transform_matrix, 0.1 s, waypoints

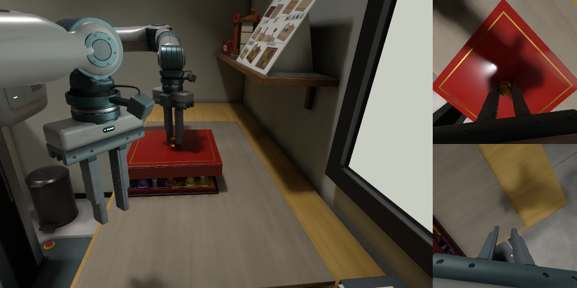R 470 -441 969, 0 0 -100, -64 -76 0, 31. L 559 -29 926, 0 1 -100, 80 -60 -1, 27. Base. Camera 597 -801 1247, 12 91 -40, 99 -12 4
right matrix: 0.764 -0.645 -0.004 0.470 -0.645 -0.764 0.000 -0.441 -0.003 0.003 -1.000 0.969; gripper: 0.031
left matrix: 0.597 0.802 0.000 0.559 0.802 -0.597 0.015 -0.029 0.012 -0.009 -1.000 0.926; gripper: 0.027
base: 0.000 0.000 0.000

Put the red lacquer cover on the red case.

right matrix: 0.760 -0.650 0.001 0.470 -0.650 -0.760 -0.006 -0.440 0.005 0.004 -1.000 0.969
left matrix: 0.603 0.798 -0.003 0.551 0.798 -0.603 0.007 -0.048 0.004 -0.007 -1.000 0.902; gripper: 0.018
